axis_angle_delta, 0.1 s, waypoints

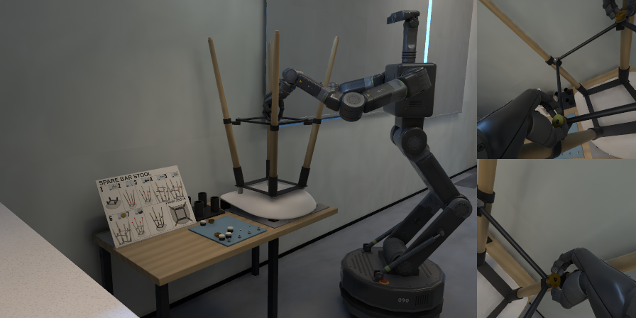R 664 -176 1048, 0 -3 -100, 89 -46 2, 25, tips 6 29 123, 24 67 125, 6 69 125, -9 40 62, -21 39 55. L 631 167 1048, -1 3 -100, -93 37 2, 23, tips 23 -30 123, 24 -67 125, 6 -68 124, -9 -40 61, -21 -40 55. Base. Camera 553 2115 1266, 12 -97 -21, -99 -13 0

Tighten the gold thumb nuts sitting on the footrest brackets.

right position: 0.0 0.0 -0.1; rotation: -0.01 0.04 1.00 37.1; gripper: 3.1; thumb: 0.1 -0.4 0.0; index: 0.0 0.2 0.0; middle: 0.0 0.2 0.0; ring: 0.0 0.0 0.0; little: 0.0 0.0 0.0
left position: 0.0 0.1 -0.1; rotation: 0.02 -0.03 1.00 37.1; gripper: 2.8; thumb: -0.1 0.3 0.0; index: 0.0 -0.1 0.0; middle: 0.0 -0.2 0.0; ring: 0.0 0.0 0.0; little: 0.0 0.0 0.0
base: 0.0 0.1 0.0
